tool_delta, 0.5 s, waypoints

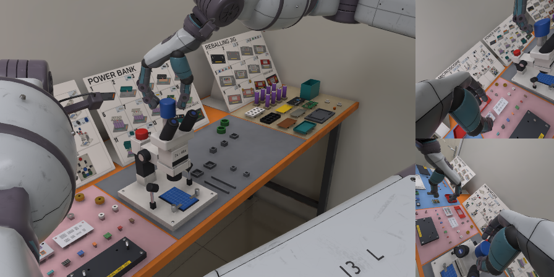R -100 310 773, -1 100 3, -98 -1 19, 46, tips 21 25 153, 30 91 155, 6 91 155. L -297 384 565, 0 100 0, 49 0 -87, 42, tips 21 -27 153, 30 -89 155, 6 -89 154. Base. Camera 608, -1 47 88, 100 2 0

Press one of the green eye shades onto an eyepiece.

R439494450501500513497t500502500i500500500m500498500 L500500500500500500501t500500500 B500500500
